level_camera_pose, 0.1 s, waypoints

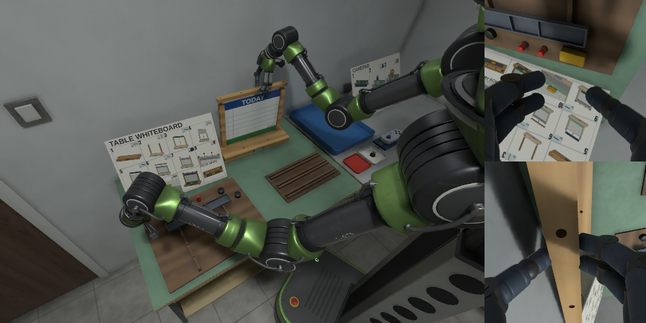R 83 562 968, -21 97 -14, 43 -3 -90, 21, tips 0 -19 145, 12 18 147, -12 18 146. L -266 670 397, 3 87 48, -83 29 -47, 37, tips 0 28 145, 12 -27 146, -12 -27 146. Base. Camera 874, 1 73 68, 100 -1 0
R521641492479597486543497410021t500500500i500500500m500500500 L433667349503587548417529453037t500500500i500500500m500500500 B500500500

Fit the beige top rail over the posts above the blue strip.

R521643492478596485544496410006t500515495i500486495m500487495 L433667349503587549417529453038
